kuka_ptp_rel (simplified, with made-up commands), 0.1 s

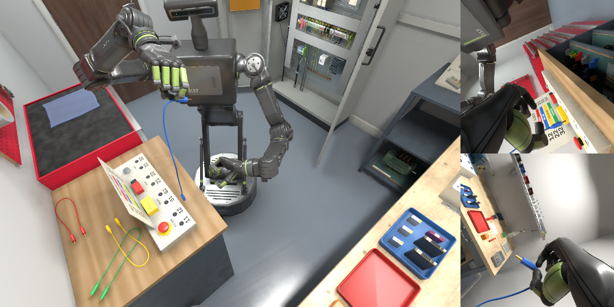R joints 116 19 -64 88 70 -70 9, 525 39 1404, 65 6 -76, 41 82 41, 0, tips 18 37 106, 19 56 108, 6 45 64, -10 43 57, -22 42 52. L joints 36 26 -18 89 106 -84 -141, 508 72 1027, 55 -78 -30, 82 57 0, 15, tips 17 -26 106, 17 -68 108, 6 -44 74, -10 -40 66, -22 -39 60. Torso joints 457. Base. Camera 926 232 1724, -61 -11 -78, -9 99 -7

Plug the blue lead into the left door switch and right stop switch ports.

R: PTP_REL {A1 -0.23, A2 0.10, A3 -0.07, A4 0.33, A5 -0.22, A6 0.09, A7 0.20}
R: GRIP(0.5)
L: GRIP(15.0)
